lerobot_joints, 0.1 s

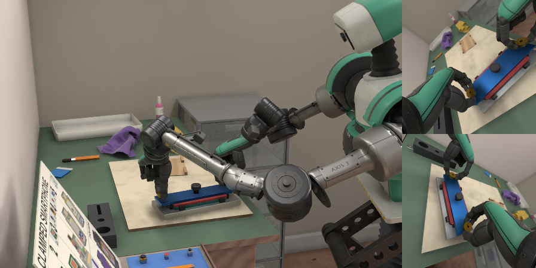R joints 59 32 -60 129 25 -114 83, 434 -66 66, 0 2 -100, 96 -28 -1, 19, tips 13 30 123, 24 63 125, 6 64 124, -10 43 56, -22 42 51. L joints 72 16 -46 67 75 -80 -42, 604 16 66, -2 0 -100, -21 98 0, 19, tips 15 -30 124, 23 -64 125, 6 -63 125, -10 -43 56, -22 -42 51. Torso joints 203. Base. Camera 466 1239 599, 3 -96 -29, -100 -3 0
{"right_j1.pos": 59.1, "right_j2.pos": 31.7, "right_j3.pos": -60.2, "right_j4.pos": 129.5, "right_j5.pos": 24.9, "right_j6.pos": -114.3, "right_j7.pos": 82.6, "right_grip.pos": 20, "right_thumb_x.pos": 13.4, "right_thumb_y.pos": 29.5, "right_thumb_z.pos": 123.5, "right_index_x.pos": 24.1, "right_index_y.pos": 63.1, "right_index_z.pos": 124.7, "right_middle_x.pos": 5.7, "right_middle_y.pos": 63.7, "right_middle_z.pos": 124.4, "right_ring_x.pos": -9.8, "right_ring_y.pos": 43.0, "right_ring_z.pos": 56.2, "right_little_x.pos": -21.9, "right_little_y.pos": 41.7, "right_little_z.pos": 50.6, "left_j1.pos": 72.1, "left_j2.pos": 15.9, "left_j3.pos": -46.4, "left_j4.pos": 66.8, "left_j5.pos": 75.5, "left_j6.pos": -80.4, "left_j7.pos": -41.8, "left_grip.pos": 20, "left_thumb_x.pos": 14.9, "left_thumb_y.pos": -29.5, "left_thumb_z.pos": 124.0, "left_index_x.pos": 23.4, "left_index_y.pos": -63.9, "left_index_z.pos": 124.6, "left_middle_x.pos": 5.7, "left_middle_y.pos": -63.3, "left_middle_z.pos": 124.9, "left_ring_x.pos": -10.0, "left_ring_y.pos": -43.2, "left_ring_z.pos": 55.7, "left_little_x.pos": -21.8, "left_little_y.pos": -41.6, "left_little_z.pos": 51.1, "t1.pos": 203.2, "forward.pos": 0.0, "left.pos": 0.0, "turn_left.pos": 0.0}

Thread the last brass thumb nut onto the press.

{"right_j1.pos": 77.2, "right_j2.pos": 32.3, "right_j3.pos": -76.7, "right_j4.pos": 124.9, "right_j5.pos": 39.4, "right_j6.pos": -116.0, "right_j7.pos": 107.0, "right_grip.pos": 4, "right_thumb_x.pos": 15.4, "right_thumb_y.pos": 34.6, "right_thumb_z.pos": 122.4, "right_index_x.pos": 23.6, "right_index_y.pos": 60.6, "right_index_z.pos": 124.3, "right_middle_x.pos": 5.7, "right_middle_y.pos": 60.7, "right_middle_z.pos": 123.4, "right_ring_x.pos": -10.0, "right_ring_y.pos": 42.4, "right_ring_z.pos": 56.0, "right_little_x.pos": -21.6, "right_little_y.pos": 41.7, "right_little_z.pos": 50.6, "left_j1.pos": 76.0, "left_j2.pos": 11.5, "left_j3.pos": -46.9, "left_j4.pos": 56.0, "left_j5.pos": 80.4, "left_j6.pos": -86.3, "left_j7.pos": -57.7, "left_grip.pos": 4, "left_thumb_x.pos": 15.4, "left_thumb_y.pos": -35.5, "left_thumb_z.pos": 123.0, "left_index_x.pos": 22.9, "left_index_y.pos": -61.3, "left_index_z.pos": 124.1, "left_middle_x.pos": 5.7, "left_middle_y.pos": -61.8, "left_middle_z.pos": 124.4, "left_ring_x.pos": -10.1, "left_ring_y.pos": -43.5, "left_ring_z.pos": 55.4, "left_little_x.pos": -21.4, "left_little_y.pos": -41.5, "left_little_z.pos": 51.1, "t1.pos": 204.0, "forward.pos": 0.0, "left.pos": 0.0, "turn_left.pos": 0.0}
